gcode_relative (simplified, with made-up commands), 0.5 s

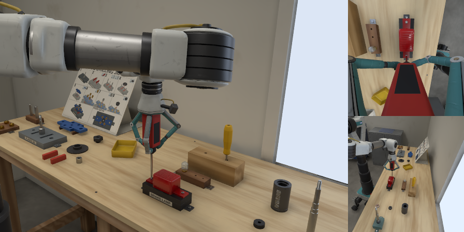R 459 -97 125, 0 0 -100, -96 29 0, 26, tips 0 -18 166, 18 10 166, -17 9 166. Base. Camera -67 -851 567, 60 74 -32, 78 -62 2

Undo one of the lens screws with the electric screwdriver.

G91 G1 X16.4 Y-74.2 Z36.2 A0.0 B0.0 C0.0 S11.3
